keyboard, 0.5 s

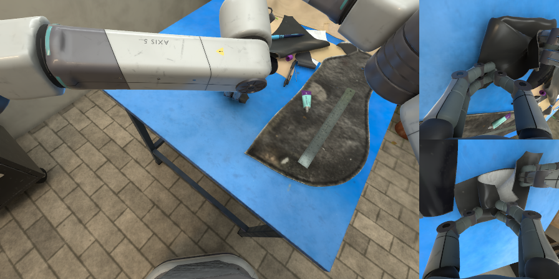R 83 374 470, -13 94 -32, -36 -34 -87, 22, tips 0 -20 145, 12 19 147, -12 19 146. L 94 396 366, 13 94 32, 36 -34 87, 0, tips 0 5 144, 12 2 144, -12 1 144. Camera 411, 4 89 46, 100 -5 0

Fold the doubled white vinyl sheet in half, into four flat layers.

R> d13 r20 w32 i11 l4 z7 thumb 0 -2 0 index 0 2 0 middle 0 2 0
